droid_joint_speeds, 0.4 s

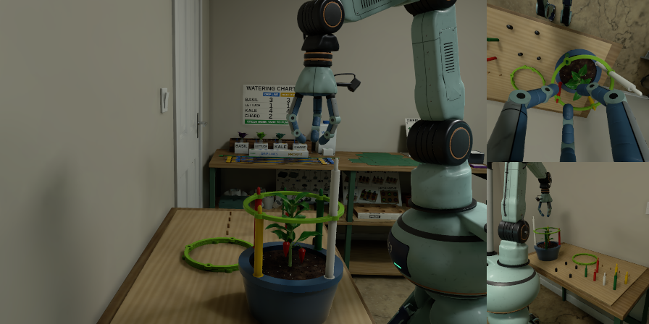R joints -30 -4 109 -4 68 -43, 327 180 1145, 1 1 -100, 26 97 1, 33, tips 0 -25 147, 21 12 146, -21 12 146. Torso joints 271. Base. Camera 458 1079 1257, 2 -98 -19, -100 -3 2

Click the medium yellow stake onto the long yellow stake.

[0.67, -0.06, 0.23, 0.10, -0.20, -0.63, 0.76, 0.000, 0.000, 0.000, 0.000, 0.000, 0.000, 0.000, 0.000, 0.000, 0.000, 0.000, 0.000, 0.000]
